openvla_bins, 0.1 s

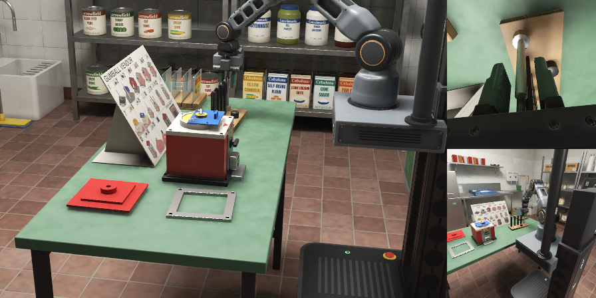R 14 -235 2221, -2 93 37, 97 11 -23, 30. Base. Camera 718, 2 -93 -37

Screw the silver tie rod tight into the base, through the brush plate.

128 128 128 128 128 128 0 128 128 128
